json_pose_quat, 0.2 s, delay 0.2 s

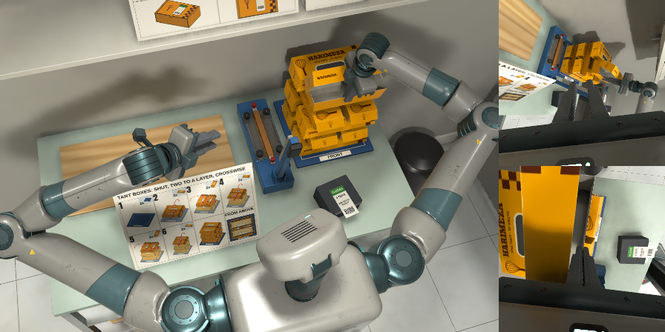R 638 -373 333, 14 0 -99, -99 -1 -14, 1. L 496 85 484, 46 -67 -57, 36 -45 82, 22. Base. Camera -165 203 1578, 45 -15 -88, -26 -97 3
{"right": {"position": [0.638, -0.373, 0.333], "rotation": [0.049, -0.708, 0.703, -0.050], "gripper": 0.001}, "left": {"position": [0.496, 0.085, 0.484], "rotation": [0.443, 0.841, 0.282, 0.127], "gripper": 0.022}, "base": [0.000, 0.000, 0.000]}

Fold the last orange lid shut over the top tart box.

{"right": {"position": [0.643, -0.372, 0.301], "rotation": [0.055, -0.710, 0.700, -0.048], "gripper": 0.000}}
